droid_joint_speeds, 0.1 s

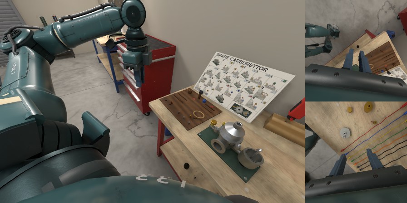R joints 122 79 -107 87 -85 106 -38, 406 -513 1078, -1 0 -100, 71 -71 -1, 57. L joints 122 72 -100 117 109 -103 -27, 363 319 1101, 1 -1 -100, 96 29 1, 16. Torso joints 397. Base. Head 38 42. Camera 96 52 1332, 59 46 -66, 61 -79 0

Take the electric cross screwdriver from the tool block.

[-0.01, -0.02, 0.00, -0.01, 0.00, -0.01, 0.00, 0.48, -0.01, 0.00, -0.01, -0.02, -0.01, 0.01, -0.01, 0.85, 0.000, 0.018, -0.128, 0.62, 0.00, 0.00]
